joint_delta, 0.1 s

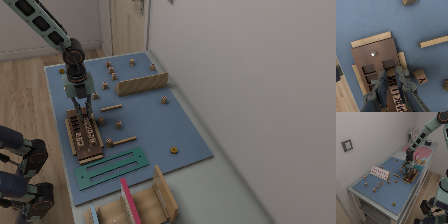R joints 24 25 13 126 -13 30 -90, 402 -88 57, 0 -2 -100, 100 0 0, 17. Torso joints 336. Base. Camera 351 -778 781, 37 59 -72, 90 -42 11

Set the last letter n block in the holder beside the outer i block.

R500501500501499499501510 B500500500
